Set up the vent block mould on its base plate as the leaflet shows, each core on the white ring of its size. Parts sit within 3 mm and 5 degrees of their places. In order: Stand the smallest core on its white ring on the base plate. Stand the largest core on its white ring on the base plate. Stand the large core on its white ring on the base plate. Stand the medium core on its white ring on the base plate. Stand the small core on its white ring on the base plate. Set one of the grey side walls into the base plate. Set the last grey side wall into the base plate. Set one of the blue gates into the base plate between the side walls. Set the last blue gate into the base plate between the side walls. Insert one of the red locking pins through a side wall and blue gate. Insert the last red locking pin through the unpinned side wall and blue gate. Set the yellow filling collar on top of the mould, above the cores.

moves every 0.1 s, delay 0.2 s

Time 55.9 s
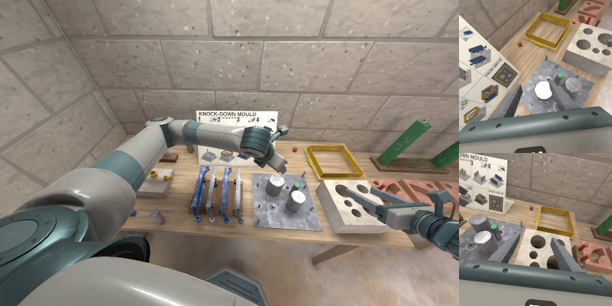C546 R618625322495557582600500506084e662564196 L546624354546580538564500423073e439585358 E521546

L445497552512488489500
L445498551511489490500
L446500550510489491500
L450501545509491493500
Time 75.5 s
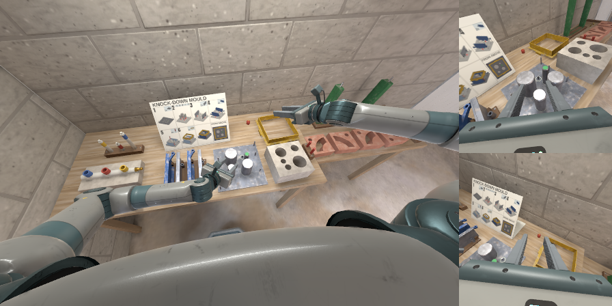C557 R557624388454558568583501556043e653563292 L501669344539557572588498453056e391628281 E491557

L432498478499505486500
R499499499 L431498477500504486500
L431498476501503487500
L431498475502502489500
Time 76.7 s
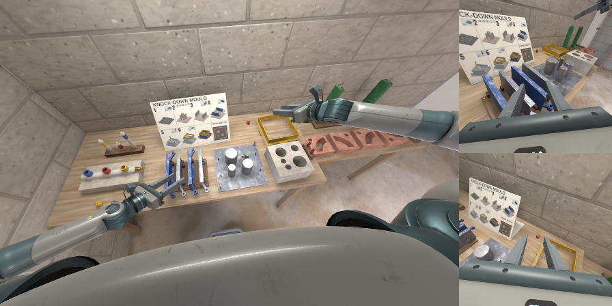C557 R558626392455557568583500555043e652564295 L438666322555543572584473452056e345600226 E491557

L431499464497484510500
L431498463496483512500
L431498462495482513500
L432496461494482515500
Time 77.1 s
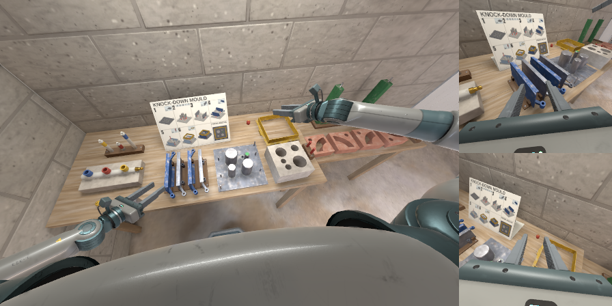C557 R558626393455557568583500555043e652564295 L416667312540549577592480466056e341588210 E491557

L435497462494482515500
L443501467494484514500
L455508475495487511500
L471518487496492508500
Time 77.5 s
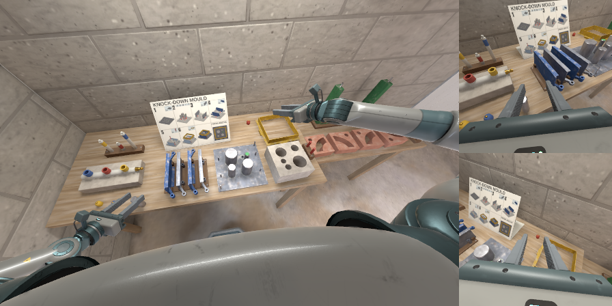C557 R558626393455557568583500555043e652564295 L395666300517558579599492485056e336569209 E491557

L485524498
L494522502499498502500
L499514503
hold
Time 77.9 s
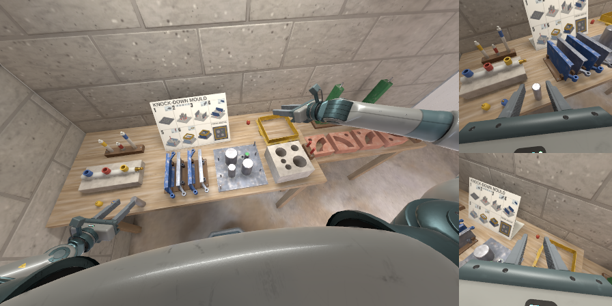C557 R558626392455558568583500555043e652564295 L386671296505562578600500493056e335566209 E491557

hold
hold
hold
hold
hold
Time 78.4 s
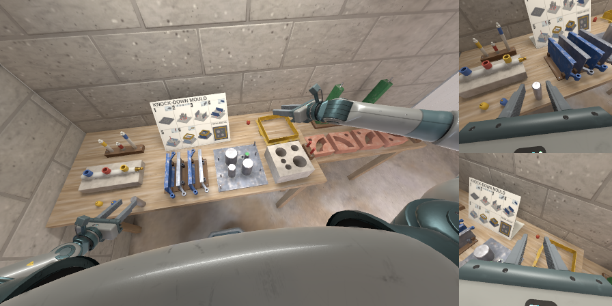C557 R558626393455558568583500555043e652564295 L386674297504563578600500494056e336571208 E491557

R501500499
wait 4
L500505503
L501512507
L502519512499500499500
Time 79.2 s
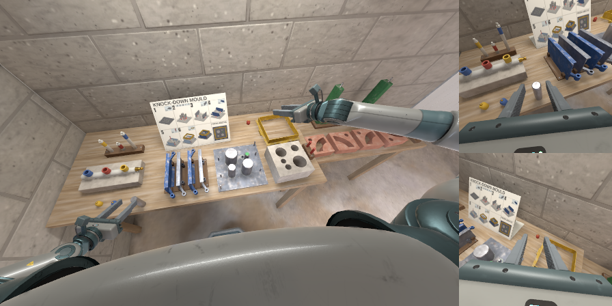C557 R558626393455558568583500555043e652564295 L386674297504563578600500494056e336571208 E491557

L502522515
L502521514
L501518512500500500500
L501512507
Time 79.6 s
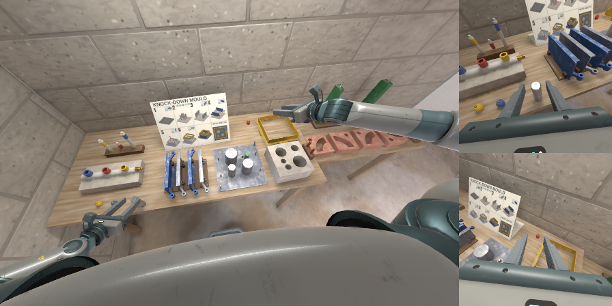C557 R558626393455558568583500555043e652564295 L386679301505563577600500494056e338577207 E491557

L500507504
L500503501
hold
hold
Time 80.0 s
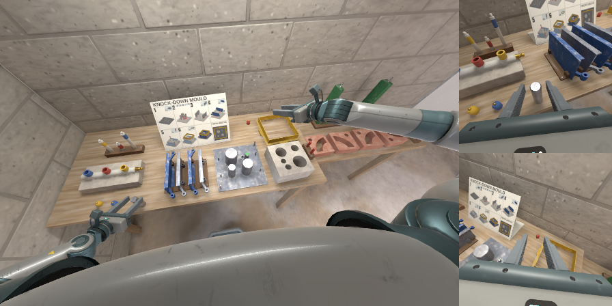C557 R558626393455558568583500555043e652564295 L387683304505563577600500494056e340583206 E491557

L500499499500500500460
L500499499500500500460
L500499499500500500460
L500499499500500500490
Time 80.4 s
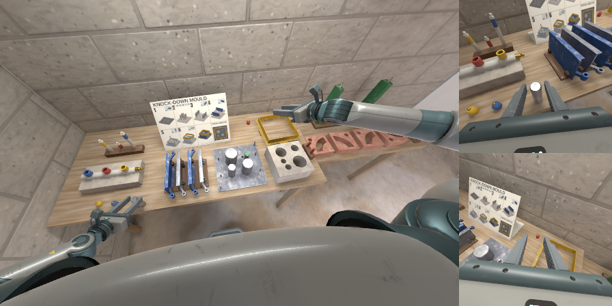C557 R558626393455558568583500555043e652564295 L387684304505563577600500494032e340584206 E491557

L500499499500500500490
L500499499500500500490
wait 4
Le499499504
Le498498507
Le497496509
Le497496510
L500495499
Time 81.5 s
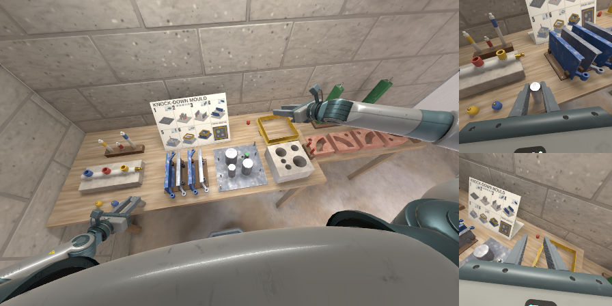C557 R558626393455558568583500555043e652564295 L387684304505563577600500494029e340583207 E491557

L500487499
L501475499
L502463499
L507451502
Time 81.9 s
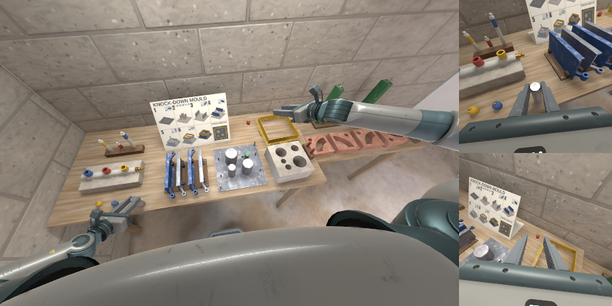C557 R558626393455558568583500555043e652564295 L387683304505563577600500494029e339581209 E491557

L515441507
L525440514501500500500
L536447522501499500500
L540459533501498500500
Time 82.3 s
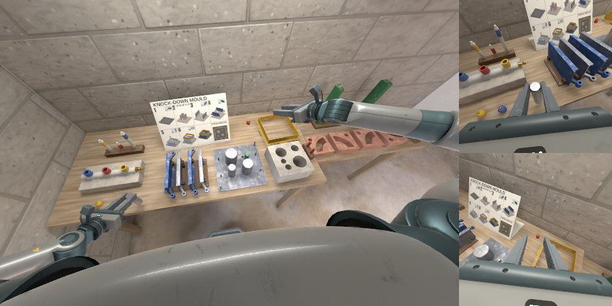C557 R558626393455558568583500555043e652564295 L388672304505564577600500494029e336571212 E491557

L540472545501497500500
L540482553501497500500
L545490554501497499500
L553494549501497499500
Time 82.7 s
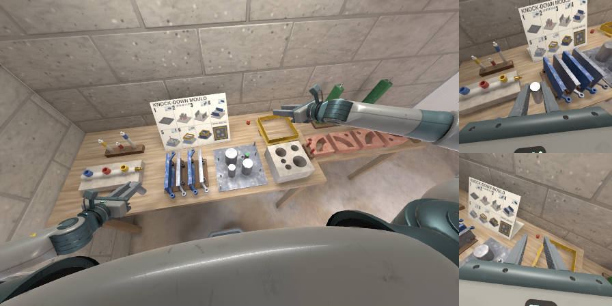C557 R558626393455558568583500555043e652564295 L397657312503564577600500496029e336576215 E491557

L560496541501496499500
L567497531501495500500
L571498521500495500500
L573498512500494500500
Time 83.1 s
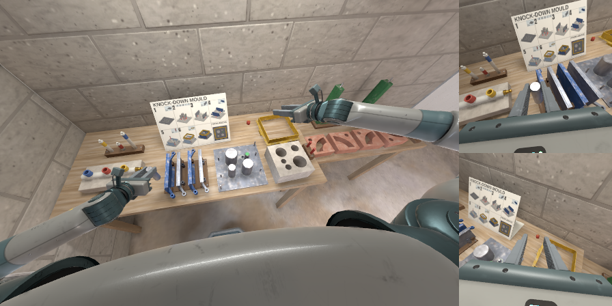C557 R558626392455558568583500555043e652564295 L414654330500563578600500501029e347602226 E491557

L573498505500493500500
L572498507501493499500
L570498514501493499500
L568497524501493499500
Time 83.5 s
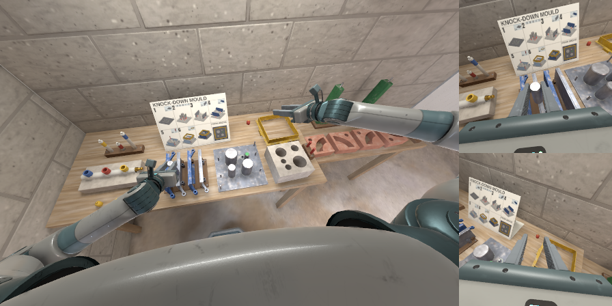C557 R558626392455558568583500555043e652564295 L436654335494563577600500507029e368628241 E491557

L566498530500493500500
L565498532500492500500e587524546
L565498533500493500500e586517543
R499498498 L565498532500493499500e583510539
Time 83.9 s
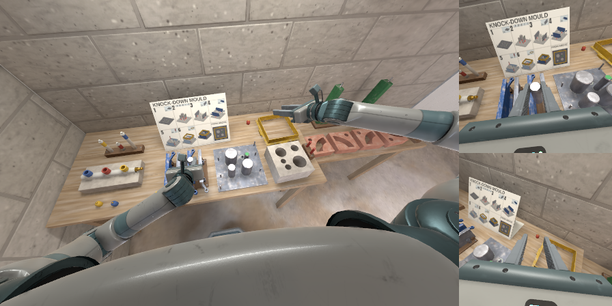C557 R558626392455558568583500555043e652564295 L457654342488563577599500515029e394643254 E491557

L565497532500493499500
L565497533501493499500
L565497533501494500500
L565498533501495500500
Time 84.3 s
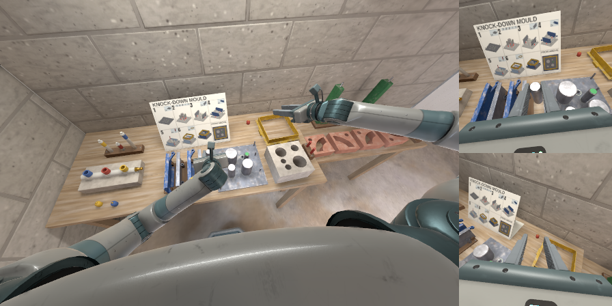C557 R558626392455558568583500555043e652564294 L477654352482563575597500524029e421647267 E491557

L565498533500495499500
L563498531500496499500e565477531
L560498529500496499500e554471537
L550505524e538469539
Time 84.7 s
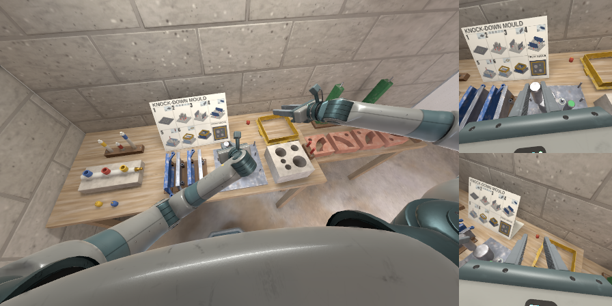C557 R557626392455558568583500555043e651564294 L497654363476563574595501530029e443644277 E491557

L538518519e523473533
L524533512500499499500e511482522
L513545507e504491512
L505548502e500496506
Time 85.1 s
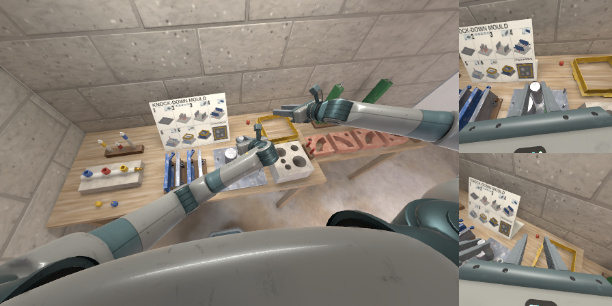C557 R557626392455558568583500555043e651564294 L514655372473563573594500534029e458635288 E491557

L501542500
L499531499
L498519499
hold
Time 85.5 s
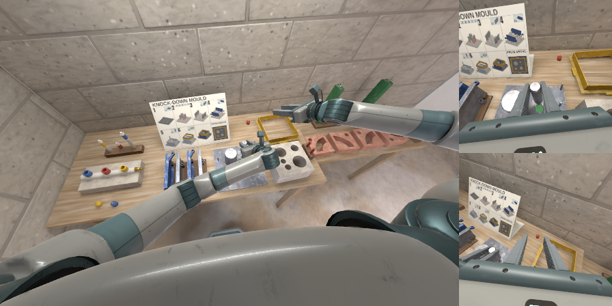C557 R557626392455558568583500555043e651564294 L519669374473563573594500535029e459633291 E491557

hold
L499500498
hold
hold
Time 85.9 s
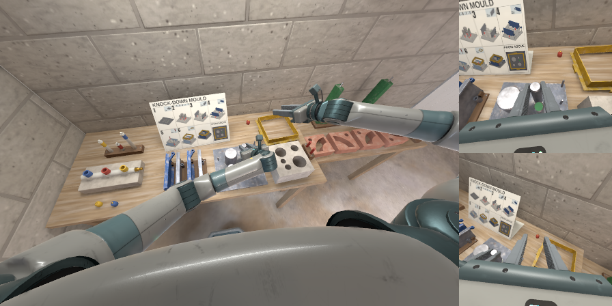C557 R557626392455558568583500555043e651564294 L518674374473563573594500535029e458634290 E491557

hold
hold
hold
hold
L498498499
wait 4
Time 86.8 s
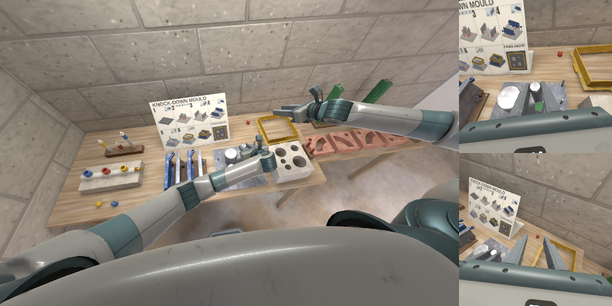C557 R557626392455558568583500555043e651564294 L518675374473563573594500535029e458634290 E491557

L499498498501500501500
L499499498
L499501498
L499503499
L499504499
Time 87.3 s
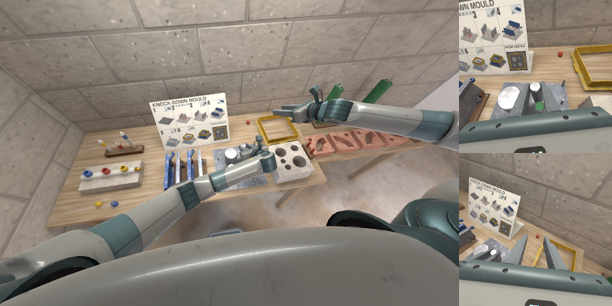C557 R557626392455558568583500555043e651564294 L518675374473563573594500535029e458634290 E491557

L499505499
L499505498
L499505498
L499505498
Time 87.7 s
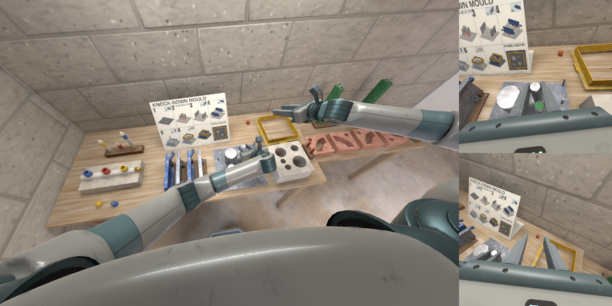C557 R557626392455558568583500555043e651564294 L518676374473562573594500535029e458634289 E491557

L499506499
L499506499
L499506499
L499505499
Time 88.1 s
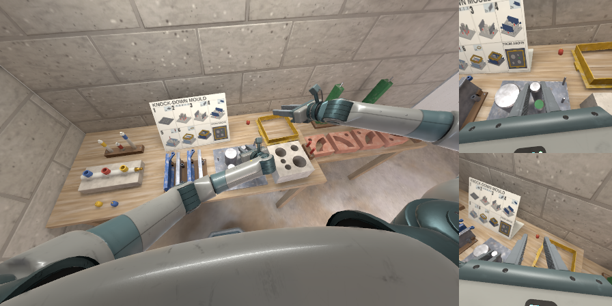C557 R557626392455558568583500555043e651564294 L518679374473563573594500535029e459634289 E491557

L499505499
L499505499
L499506499e501497504
Le501496505
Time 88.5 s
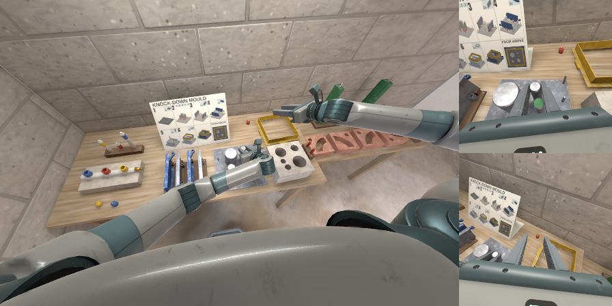C557 R557626392455558568583500555043e651564294 L518681374473563573594500535029e459635288 E491557

L499502499
L499498499e502501499
hold
hold
